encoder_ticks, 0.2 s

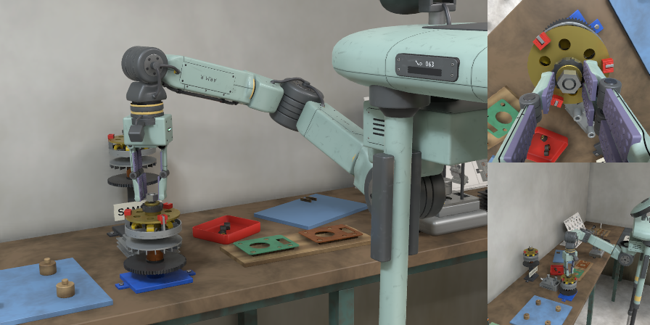R joints 7 107 -71 95 -70 106 -43, 580 333 988, -1 0 -100, 69 72 0, 30. Torso joints 586. Base. Camera -822 1003 1377, 83 -52 -21, -54 -84 -3
2132,3270,1235,3129,1252,3254,1559,30,586,0,0,2048

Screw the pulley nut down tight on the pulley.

2131,3270,1236,3132,1247,3256,1204,30,586,0,0,2048
